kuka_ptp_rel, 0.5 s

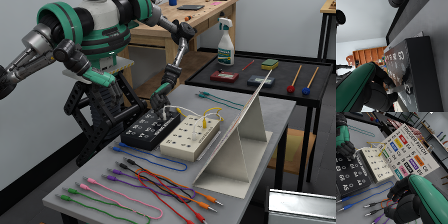R joints -12 62 29 130 85 -79 -15, 367 -298 1043, -1 0 -100, 74 67 0, 18, tips 15 30 124, 21 63 125, 4 63 125, -12 64 122, -27 66 109. L joints 34 51 -72 119 68 -20 -92, 365 -17 864, 69 -42 -59, 51 86 -1, 0, tips 13 -36 123, 16 -58 126, 6 -45 63, -10 -42 56, -22 -42 51. Torso joints 312. Base. Camera 1230 -990 1550, -58 67 -46, 78 63 -7

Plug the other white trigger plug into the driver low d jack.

R: PTP_REL {A1 -0.25, A2 -0.28, A3 0.37, A4 0.30, A5 -0.10, A6 -0.19, A7 0.02}
L: PTP_REL {A1 -0.69, A2 1.90, A3 1.32, A4 3.40, A5 -2.35, A6 -1.06, A7 3.06}
L: GRIP(5.7)
L: SET_thumb({thumb_x -4.3, thumb_y 22.2, thumb_z 6.4})
L: SET_index({index_x -5.2, index_y -24.7, index_z 7.7})
